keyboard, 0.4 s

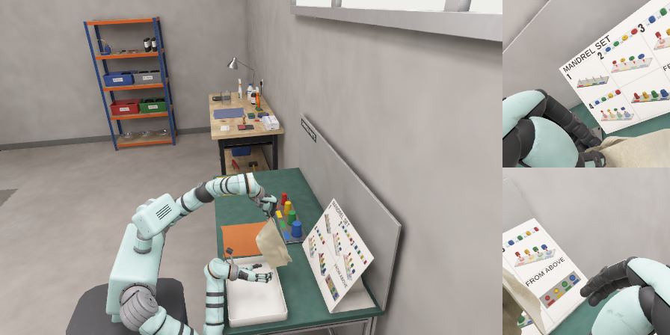R 11 988 1022, 76 28 59, 61 0 -79, 52, tips 13 7 105, 18 72 105, 3 71 105. L 43 776 1102, 0 100 0, -83 0 -56, 0, tips 11 -31 104, 17 -43 105, 3 -45 105. Base. Camera 1131, -2 45 89, 100 4 0

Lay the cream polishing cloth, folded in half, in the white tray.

R> d1 f2 w4 i1 e1 l1 L> d2 r1 q1 x1
